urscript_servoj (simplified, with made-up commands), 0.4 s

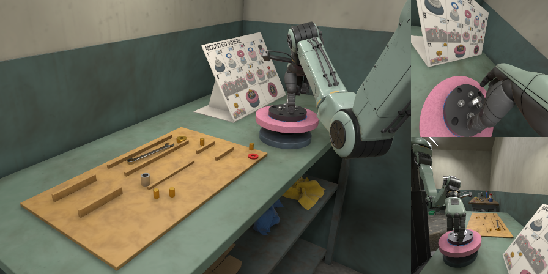R joints 24 24 97 -17 -85 23, 641 -302 119, 2 -3 -100, 63 -78 4, 63, tips 16 -1 148, 20 110 150, 8 53 90, -13 49 79. Torso joints 693. Base. Camera -116 556 493, 75 -52 -41, -56 -83 0
servoj([0.4262, 0.4123, 1.6965, -0.2914, -1.4828, 0.3962])
rq_move(115)
set_thumb([0.016, -0.001, 0.148])
set_index([0.020, 0.110, 0.150])
set_middle([0.008, 0.053, 0.090])
set_ring([-0.013, 0.049, 0.079])
set_torso([0.693])
set_base([0.000, 0.000, 0.0000])

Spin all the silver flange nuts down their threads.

servoj([0.4021, 0.4607, 1.6179, -0.3094, -1.4581, 0.4316])
rq_move(121)
set_thumb([0.023, 0.002, 0.149])
set_ring([-0.013, 0.048, 0.079])
set_base([0.000, 0.000, 0.0008])
